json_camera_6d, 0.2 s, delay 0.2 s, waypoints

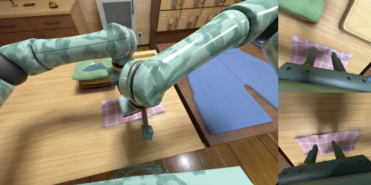R -5 64 376, -7 39 92, -93 31 -20, 47. L -49 -12 437, 1 57 82, 94 -29 19, 47. Base. Head -5 55. Camera 409, 0 -57 -82
{"right": {"position": [-0.005, 0.064, 0.376], "rotation": [0.359, 0.868, -0.342, -0.931, 0.305, -0.202], "gripper": 0.047}, "left": {"position": [-0.049, -0.012, 0.437], "rotation": [-0.344, -0.770, 0.537, 0.939, -0.287, 0.191], "gripper": 0.047}, "base": [0.000, 0.000, 0.000], "head": [-0.087, 0.960]}

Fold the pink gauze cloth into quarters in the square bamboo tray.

{"right": {"position": [-0.021, 0.072, 0.378], "rotation": [0.273, 0.898, -0.344, -0.959, 0.225, -0.173], "gripper": 0.047}, "left": {"position": [-0.045, -0.014, 0.439], "rotation": [-0.286, -0.785, 0.549, 0.958, -0.239, 0.158], "gripper": 0.047}, "base": [0.000, 0.000, 0.000], "head": [-0.088, 0.960]}
